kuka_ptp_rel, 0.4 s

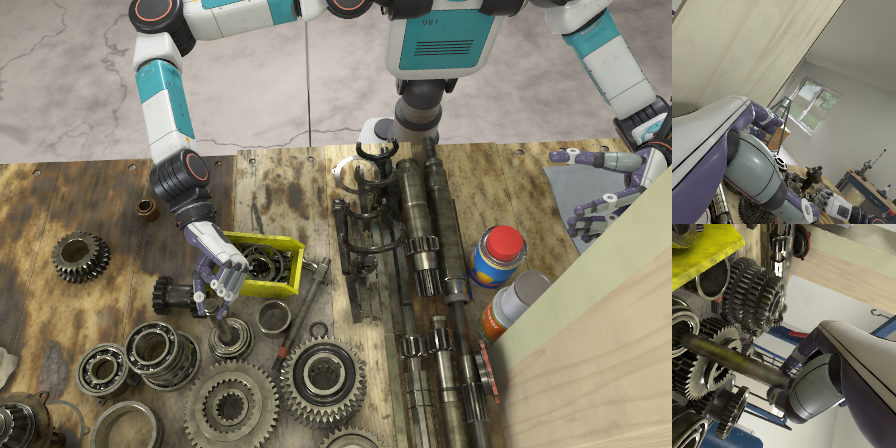R joints 30 84 -33 101 -68 13 73, 601 -441 173, 88 -29 -38, 31 95 -1, 0, tips 16 32 122, 16 62 122, 7 32 70, -8 29 64, -17 31 56. L joints 47 37 -16 114 -89 45 -126, 531 64 384, -10 -99 -10, -96 12 -25, 93, tips 15 10 122, 21 -103 119, 4 -105 123, -13 -106 119, -28 -102 98. Torso joints 344. Camera 879 -260 937, -48 3 -88, 5 100 0

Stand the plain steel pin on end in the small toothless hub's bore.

R: PTP_REL {A1 -2.15, A2 -2.33, A3 0.25, A4 -1.79, A5 1.72, A6 -0.43, A7 -3.98}
L: PTP_REL {A1 0.01, A2 -0.02, A3 -0.01, A4 -0.06, A5 0.02, A6 0.01, A7 -0.05}
